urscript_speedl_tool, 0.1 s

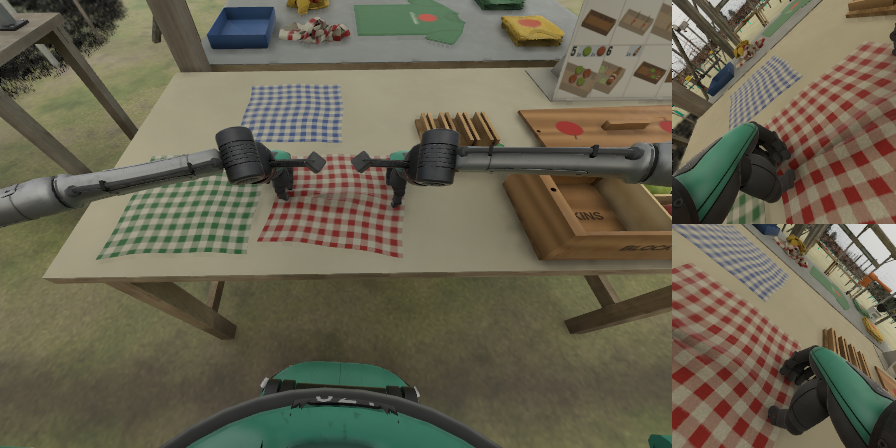R 125 439 377, 0 100 1, 3 -1 100, 48, tips 15 18 124, 21 82 126, 4 79 125, -12 79 122, -28 81 109. L -115 439 381, 0 100 1, -3 1 -100, 17, tips 16 -35 122, 21 -65 124, 4 -68 125, -12 -66 122, -28 -68 109. Base. Head 3 49. Camera 454, -1 83 55, 100 1 0

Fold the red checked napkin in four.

speedl(in_tool([0.000, 0.000, 0.000, 0.00, 0.00, 0.00]), a=5) # right
rq_move(106) # right
set_thumb([0.000, 0.000, 0.000]) # right
set_index([-0.001, -0.025, 0.002]) # right
set_middle([0.000, 0.000, 0.000]) # right
set_ring([0.000, 0.000, 0.000]) # right
set_little([0.000, 0.000, 0.000]) # right
speedl(in_tool([0.000, 0.000, 0.000, 0.00, 0.00, 0.00]), a=5) # left
rq_move(221) # left
set_thumb([0.000, 0.000, 0.000]) # left
set_index([0.000, 0.000, 0.000]) # left
set_middle([0.000, 0.012, 0.000]) # left
set_ring([0.000, 0.009, 0.000]) # left
set_little([0.000, 0.000, 0.000]) # left
set_base([0.000, 0.000, 0.00])
set_head([0.00, 0.00])
